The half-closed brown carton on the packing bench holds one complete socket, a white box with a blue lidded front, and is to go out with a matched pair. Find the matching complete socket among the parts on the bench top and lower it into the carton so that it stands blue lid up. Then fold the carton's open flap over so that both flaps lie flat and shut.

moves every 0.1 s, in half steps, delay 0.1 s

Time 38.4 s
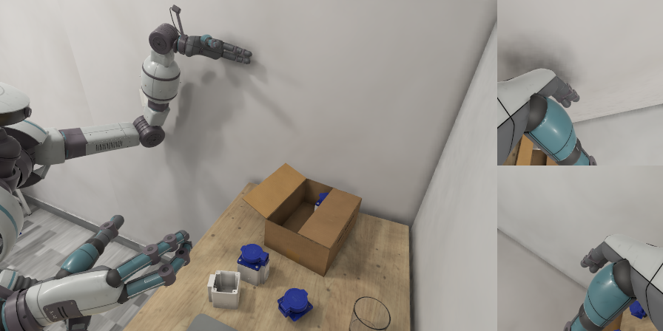C531 R458583337542496590590490457119t521486652i530630654m506630655e361690275 L489538497571504429434466433119t521513652i530370654m506370654e389630544

hold
L503508488504502498500t500497501i500503501m500504500
L508518468508506499500t500496501i500505501m500505500
L515534444514510498500t500496501m500505500
L522546423520516496500t500496501i500504500m500504500
L525554409524518496500t500495501i500502500m500501500
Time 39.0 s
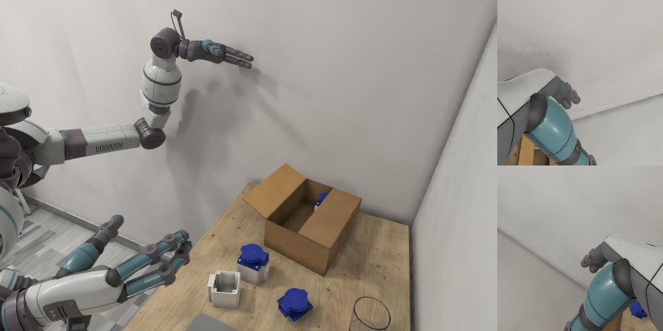C531 R458583337543496590590490457119t521486652i530630654m506630655e361690275 L491543489567508426431471434114t522509653i530376655m506375654e390632543

L526556407524520496500t500487502i500507501m500504500e513520479
L523558406526520495500t500499500i500501500m500501500e510518483
L522560408526520495500t500495501i500505501m500504500
R500500500 L522560408528522495500t500506498i500497499m500499500
L522562408530522494500t500504499m500499500
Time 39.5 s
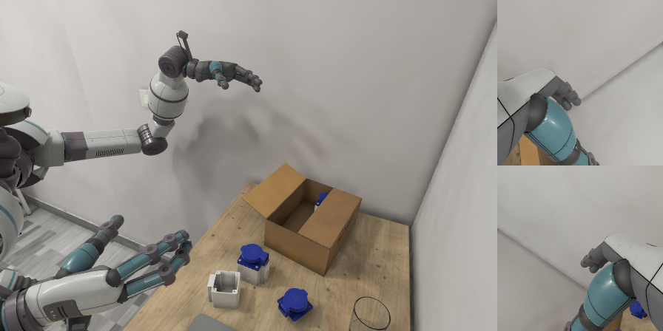C531 R458583337543496590590490457119t521486652i530630654m506630655e361690275 L496559465554524419419489443102t522502655i530381655m506379654e394637537

L520562409530524494500
L518562410531524496500
L518560414531524496500e517496478
L517558417530522494500e516494480
L515558422530522494500
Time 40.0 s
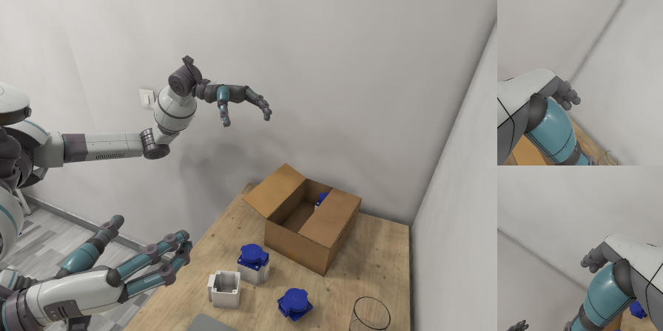C531 R458583337543496590590490457119t521486652i530630654m506630655e361690275 L501576441538544419408507461109t521507653i530378654m506377654e399639531

L514560425531524496500
L513556427531524496500
L512556430531524496500
L511556433532522493500
L508554436532522493500
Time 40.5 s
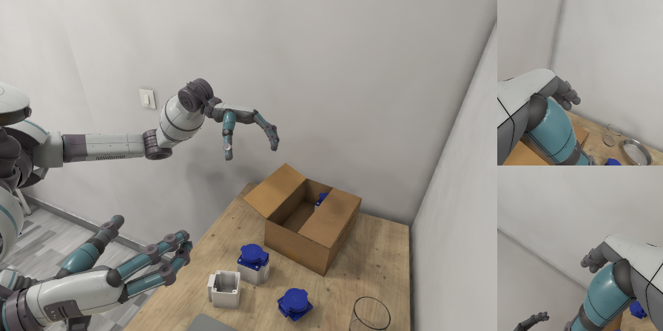C531 R458583337543496590590490457119t521486652i530630654m506630655e361690275 L503592422524565428403519485109t521507653i530378654m506377654e404637524

L507554439530524494500
L506554443531524496500e520478474
L505552446531522496500e520474474
L503550446530522494500
L501552450530524494500
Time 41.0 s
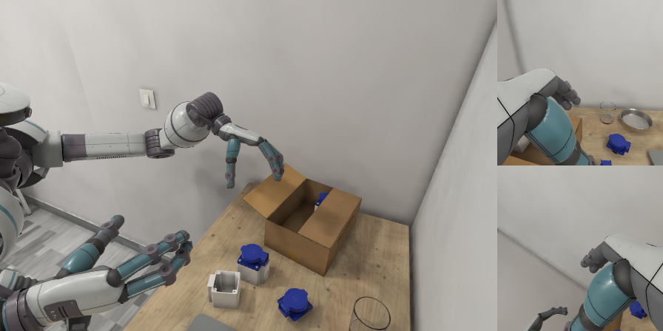C531 R458583337543496590590490457119t521486652i530630654m506630655e361690275 L505606408514582444404525512109t521507653i530378654m506377654e409632517

L499556452533524495500
L502566458531522496500
L501582461528520495500
L500592470522516495500e506514482
L500592480518514497500
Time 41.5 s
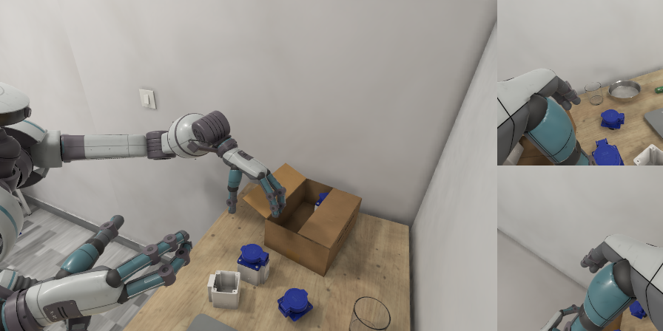C531 R458583337543496590590490457119t521486652i530630654m506630655e361690275 L504625397510593466410523537109t521507653i530378654m506377654e413630509

L502580488512510497500
L500560494506506500500
L499534498
L500514500502500499500
hold
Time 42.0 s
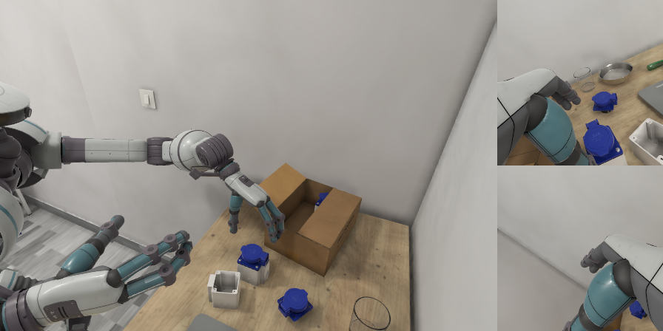C531 R458583337543496590590490457119t521486652i530630654m506630655e361690275 L505641395509596472413520544109t521507653i530378654m506377654e412636507

hold
L499502498
L498520490
L496540480498498501500
L494558476
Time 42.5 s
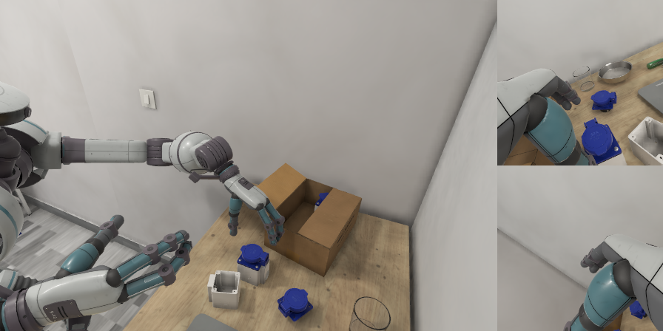C531 R458583337543496590590490457119t521486652i530630654m506630655e361690275 L504643394509596473413521544109t521507653i530378654m506377654e412637507

L496564480500498500500e493532494
L499566487500498500500e492530497
L499562492t500498500i500503500m500502500
L500554496t500495500i500506500m500505500
L501540497i500506500m500505500
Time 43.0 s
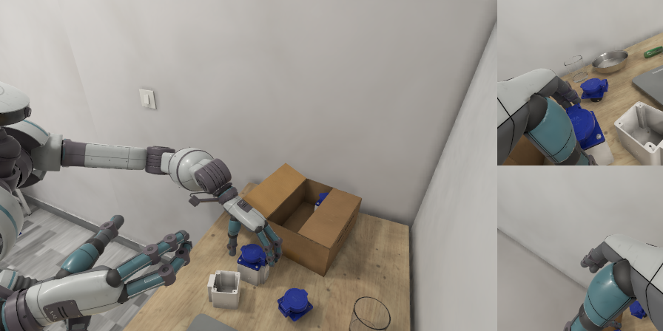C531 R458583337543496590590490457119t521486652i530630654m506630655e361690275 L503659390509596472412521543106t522506653i530380654m506378654e410646505

L502522499t500496500i500506500m500505500
L500508500t500496500i500501500m500505500
Lt500496500m500505500
Lt500496500m500505500
Lt500496500m500505500
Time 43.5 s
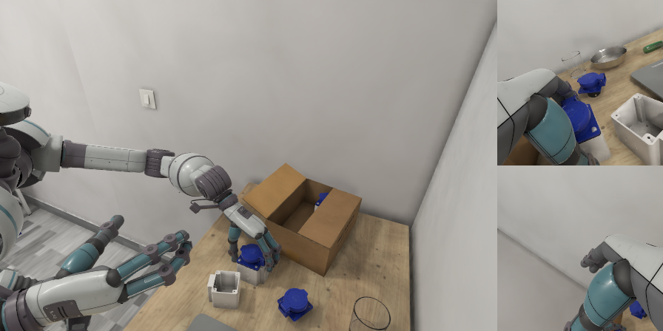C531 R458583337543496590590490457119t521486652i530630654m506630655e361690275 L504663389509596472412521543092t522498653i530384654m506387654e409649505

Lt500496500m500505500
Lt500496500m500505500
Lt500496500m500505500
Lt500496500m500505500
Lt500501500i500501500m499500500
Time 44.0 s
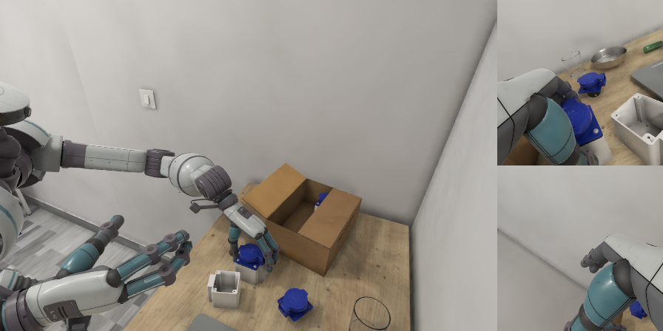C531 R458583337543496590590490457119t521486652i530630654m506630655e361690275 L504663389509596472412521543084t522493653i530384654m506393654e409649505

Lt500492500i500507501m500502500
Lt500483499i500513501m500505499
L500496500t500476499i500516501m501508499
L500476500m500510499
L500452500500498500500t501476498i500513500m500512499
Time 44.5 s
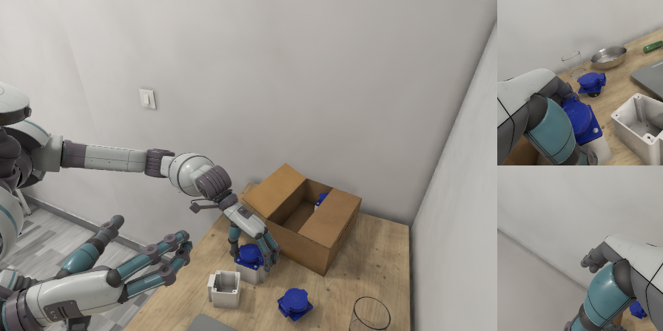C531 R458583337543496590590490457119t521486652i530630654m506630655e361690275 L504663389509596472412521543077t522490653i530392655m506393654e409649505

L500426500500496500500
L498408501500492500500e518446497
L500396500500486500500e520436496
L502394504500480500500e520432491
L510404513500474500500
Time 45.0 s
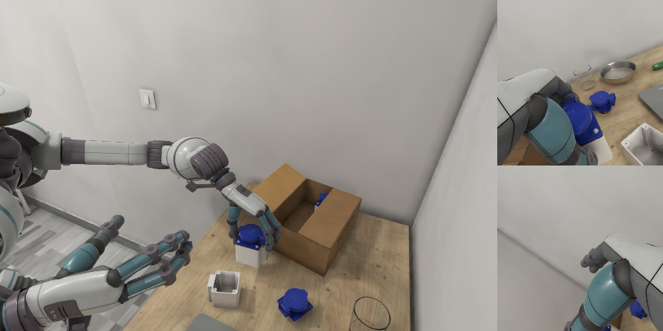C531 R458583337543496590590490457119t521486652i530630654m506630655e361690275 L504642390511596473409521536077t522490654i530392655m506393655e413638504

L520416526502466499500
L530440535502462499500
L534462540500462500500
L536482544500462500500
L538490545502462499500e504478494
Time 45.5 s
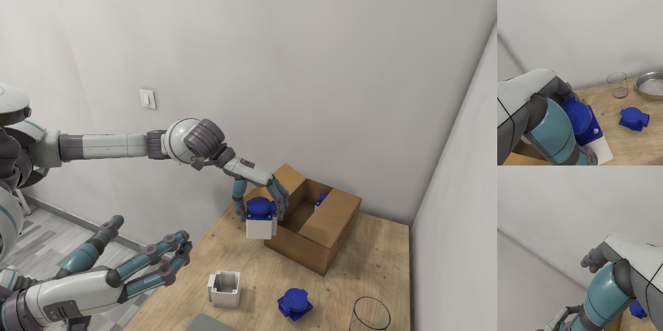C531 R458583337543496590590490457119t521486652i530630654m506630655e361690275 L511625398518596478402520506077t522490654i530392655m506393655e416626501

L538494545502462499500e505476491
L539498546502462499500e506480489
L539500546502462499500e505484487
L542502548502462499500e507482482
L542500548500462500500
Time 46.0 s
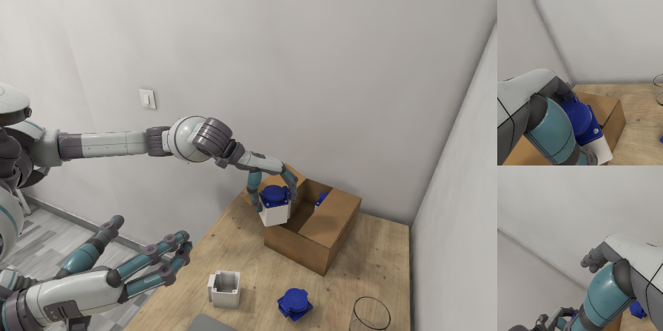C531 R458583337543496590590490457119t521486652i530630654m506630655e361690275 L521624410525596485406521473077t522490654i530392655m506393655e418621499

L541502546500462500500
L541500546502462499500
L541500546502462499500e509474470
L541502546502462499500e510452472
L541502546502462499500e508438473
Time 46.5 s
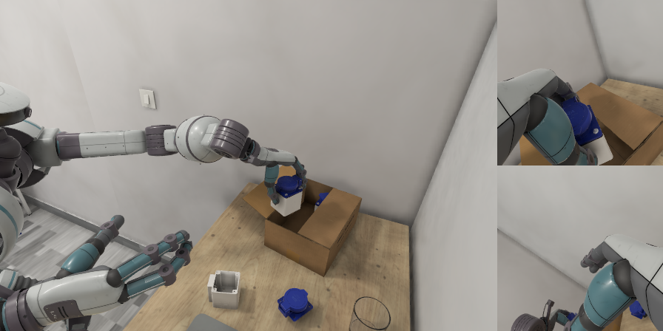C531 R458583337543496590590490457119t521486652i530630654m506630655e361690275 L532624423528596494420520443077t522490654i530392655m506393655e420616492

L538506545502464499500e504440474
L533514538502468499500e505452470
L525522529502476499500e501466478
L516522517500484500500e503474481
L506514508500492500500e502486490
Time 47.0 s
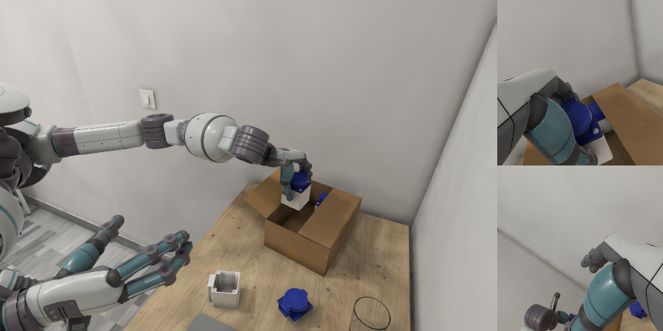C531 R458583337543496590590490457119t521486652i530630654m506630655e361690275 L541628433529596503439521424077t522490654i530392655m506393655e422603485

L502504504e502494495
hold
L498498501500500500500
L500504500
L507518497e500496496
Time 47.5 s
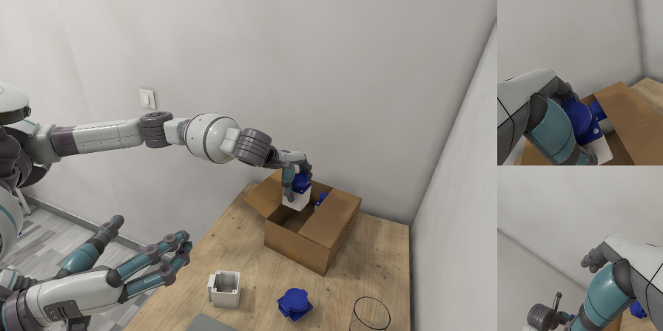C531 R458583337543496590590490457119t521486652i530630654m506630655e360690276 L541630433528596504441521422077t522490654i530392655m506393655e422601484

L510536493e501494493
L509554496500498500500e500510496
L504566498e502526499
L500574500e502536504
L500572500e499538507
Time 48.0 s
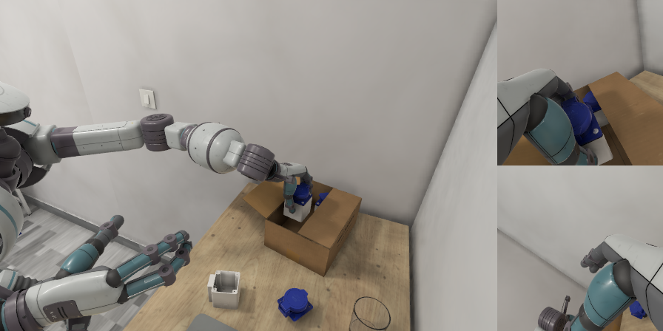C531 R458583337543496590590490457119t521486652i530630654m506630655e361690275 L543642433528596504441521422077t522490654i530392655m506393655e422603483

L500572500e500540504
L500564500e498534505
L500554500
L500538500
L498530501
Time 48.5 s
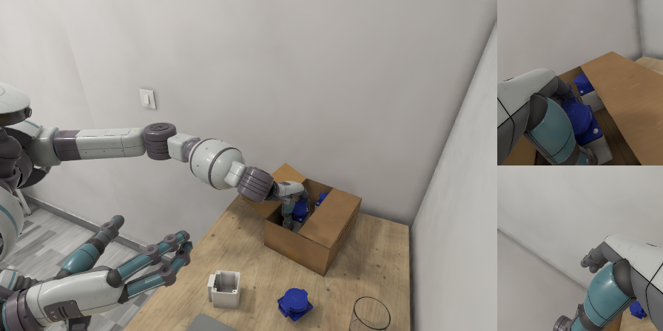C531 R458583337543496590590490457119t521486652i530630654m506630655e361690275 L543658433528596504441521422077t522490654i530392655m506393655e422613484

L498526501t501482499i499509500m501508499
L500516500t500494500i500503500m500503500
Lt500501500i500499500m500499500
hold
Lt500501500i500499500m500499500
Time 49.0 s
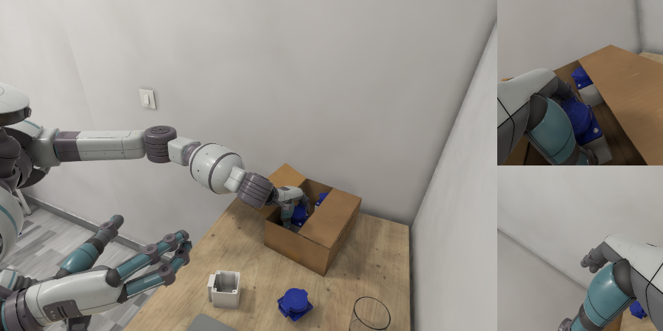C531 R458583337543496590590490457119t521486652i530630654m506630655e361690275 L543663433528596504441521422080t522492653i530391655m506392655e422616484

hold
Lt500503500i500497500m500497500
Lt500508500i500492500m500492500
Lt500511500i500488500m500490500
Lt500507500m500493500
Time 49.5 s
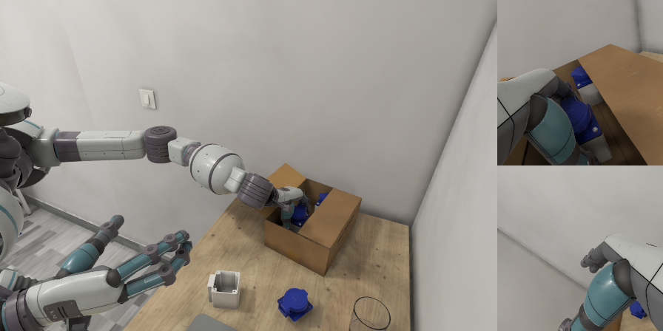C531 R458583337543496590590490457119t521486652i530630654m506630655e361690275 L543663433528596504441521422092t522497654i530384655m506386655e422616484

Li500497500
Li500502500
Li500503500
Li500503500
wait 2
L500476500
L500452500
L500424500e500456500
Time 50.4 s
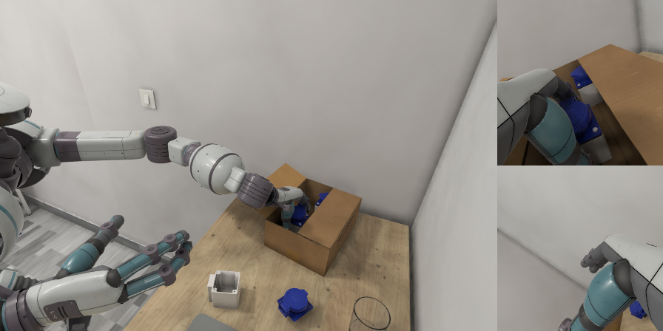C531 R458583337543496590590490457119t521486652i530630654m506630655e361690275 L543662433528596504441521422100t522502654i530382655m506381655e422616484

L498410501e500446500
L496400502e498444501
L490404507e498450505
L473414518500498496500e491456534
L452430535500496489500e482468571
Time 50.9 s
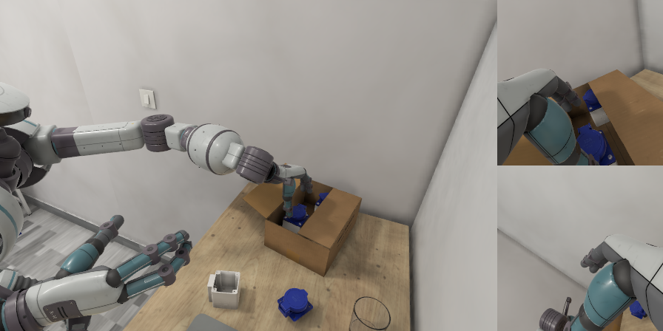C531 R458583337542496590590490457119t521486652i530630654m506630655e361690275 L542639433528596504441521422100t522502654i530382655m506381655e422603484

L431454553501494487500e472486599
R499498503 L417476561502492484500e468498605
L412490563502492484500e460504610
L410494564500492485500e458506602
L411496566501492487500e454508597
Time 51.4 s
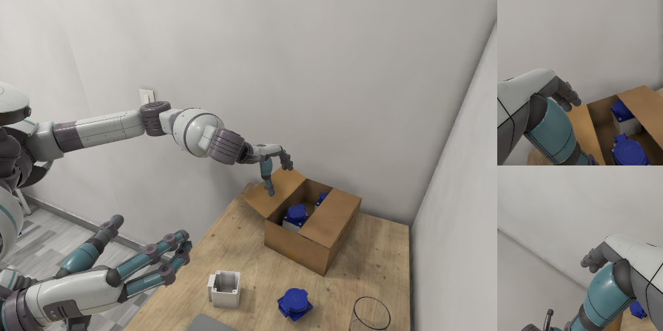C531 R458583337542496590590490457119t521486652i530630654m506630655e361690275 L525628446541591507449529419100t522502654i530382655m506381655e415599508

L412498563500492485500e453508589
L416516559502492484500e456516577
L430538549501492487500e462526564
L463564526501494491500
L495584504500494496500
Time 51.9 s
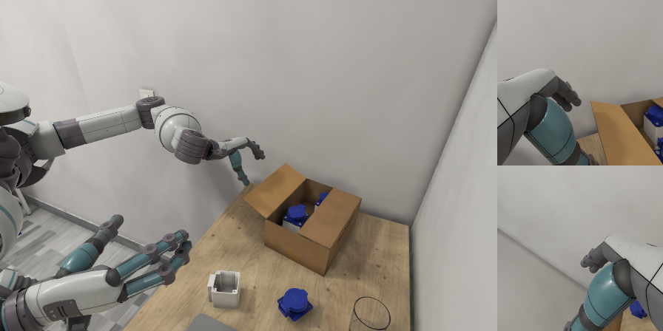C531 R458583337542496590590490457119t521486652i530630654m506630655e361690276 L504629461554584510459536416100t522502654i530382655m506381655e403603530

L520592485e517548478
L530586479e519540473
L531580476502500499500e518540471
L529574477e517538469
L523560482e513530475
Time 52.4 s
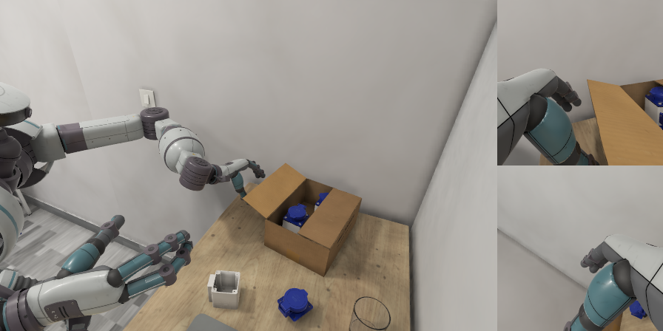C531 R458583337543496590590490457119t521486652i530630654m506630655e361690275 L507650459555583512462538416100t522502654i530382655m506381655e405614526

L517542489
L508522494
hold
hold
hold
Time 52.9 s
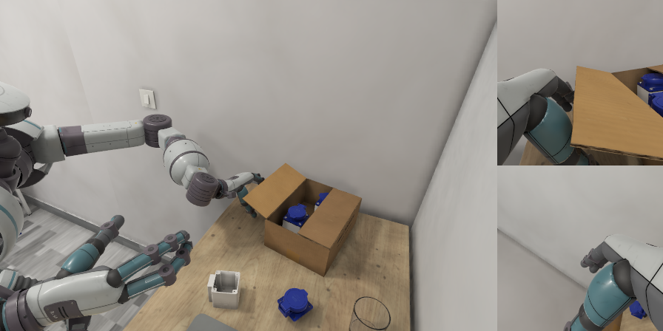C531 R458583337543496590590490457119t521486652i530630654m506630655e361690275 L511660456556582512462538416100t522502654i530382655m506381655e408620522

L508480494
L516456487498500501500
L523432482e512462482
L524424479e514454477
L527420478e517452469
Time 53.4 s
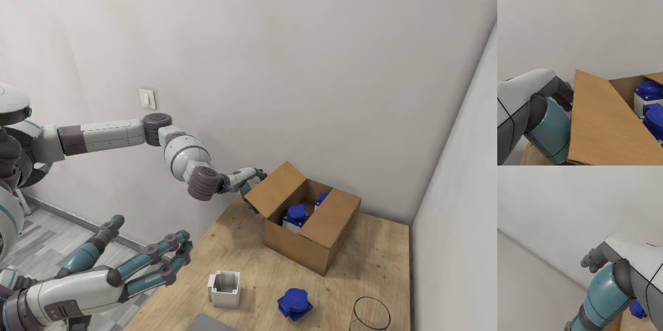C531 R458583337543496590590490457119t521486652i530630654m506630655e361690275 L514652454555583511462537415100t522502654i530382655m506381655e409616520

L531424476501500502500e516458467
L537426474e521460457
L540426470501500502500e518460455
L544434466499502503500e518464451
L552448463495506504500e517470452
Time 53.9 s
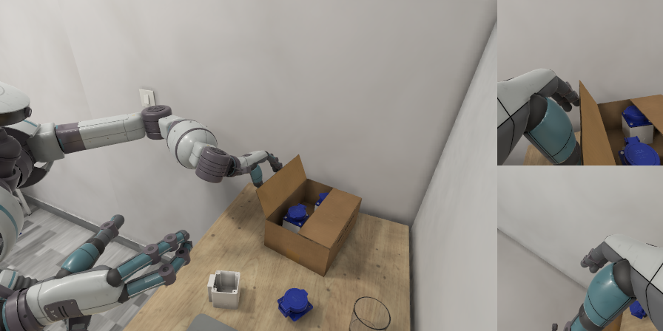C531 R458583337543496590590490457119t521486652i530630654m506630655e361690275 L522632448554583512461537416100t522502654i530382655m506381655e414605510

L561476459490512507500
L566504457487516510500
L565532459488518514500
L558548463491518515500
L546556470493514514500e512522460
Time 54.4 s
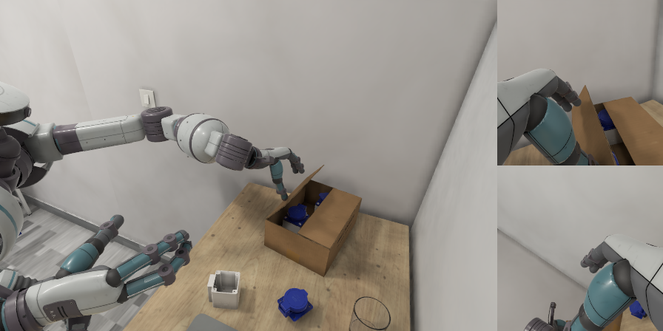C531 R458583337543496590590490457119t521486652i530630654m506630655e361690275 L538628437547588500450526418100t521502654i530382655m506381655e419603497

L534560477496510510500e511522465
L522552486500504506500e509520470
L514542492502502504500e504518483
L507522495501500502500
hold
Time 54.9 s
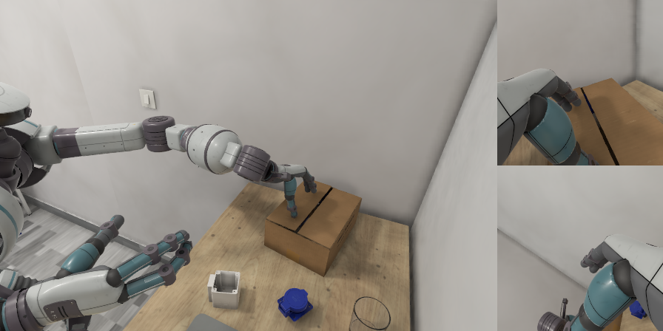C531 R458583337543496590590490457119t521486652i530630654m506630655e361690275 L545641431538592494442519421100t521502654i530382655m506381655e421608488

hold
hold
L496482502t499504500i500497500m500497500
L490456502t499508499i500493499m500494500e494460511
L476426504500500500500t500510498i500492499m500491499e491430519
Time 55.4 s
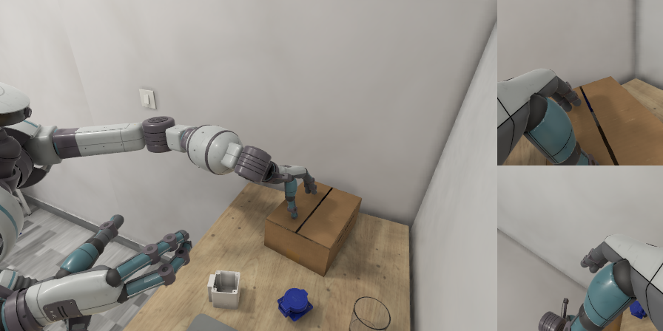C531 R458583337543496590590490457119t521486652i530630654m506630655e361690275 L545641431537593494442518421102t522503654i530381655m506381655e421607487

L459412506t500508498i500493499m500491500e485432532
L438416507i500495499e484452544
L424430510e481462553
L418432511
L416446512
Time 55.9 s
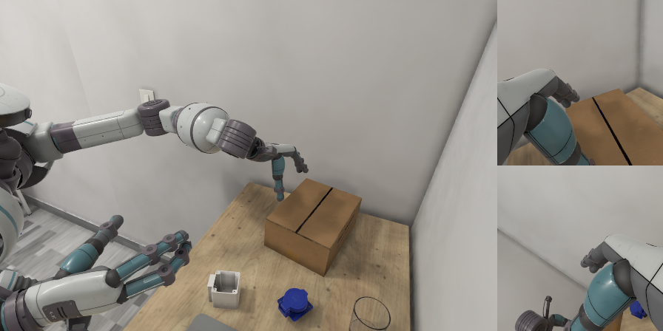C531 R458582337542496590590490457119t521486652i530630654m506630655e361690275 L533621432538592494442519421119t521514652i530371654m505370655e418593497

L430460508
L453472507
L479488502
L494498502
hold
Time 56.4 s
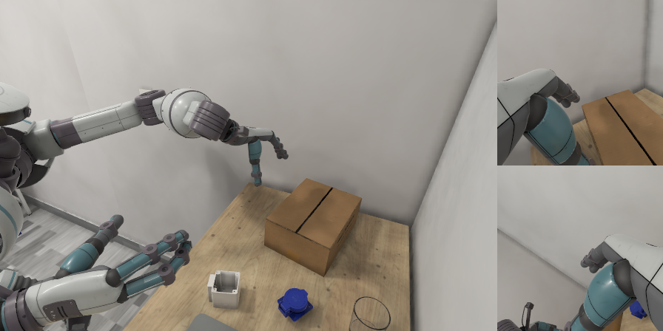C531 R458583337542496590590490457119t521486652i530630654m506630655e361690275 L518611434538592494442519421119t521514651i530372654m505370655e414589506

hold
hold
hold
hold
hold
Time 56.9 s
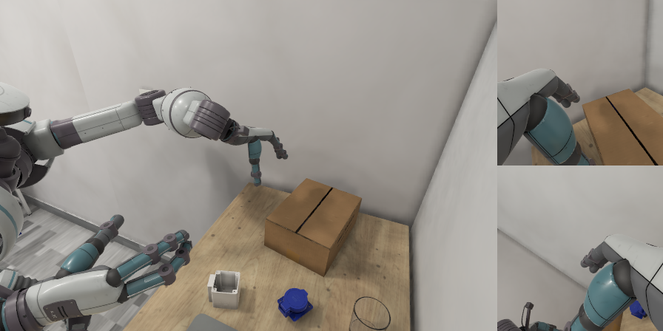C531 R458583337543496590590490457119t521486652i530630654m506630655e361690275 L518611434537593494442518421119t521514651i530372654m505370655e414589506

hold
hold
hold
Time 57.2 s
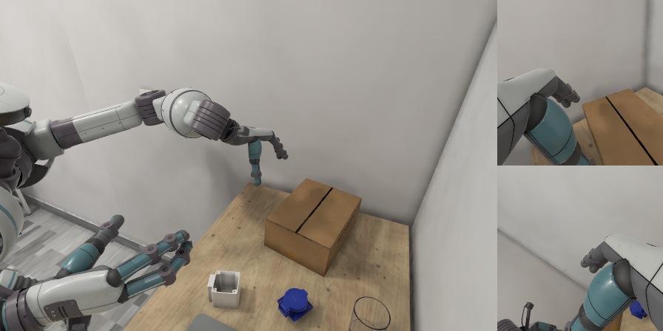C531 R458583337543496590590490457119t521486652i530630654m506630655e361690275 L518611434537593494442518421119t521514651i530372654m505370655e414589506

hold
hold
hold
hold
hold
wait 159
done
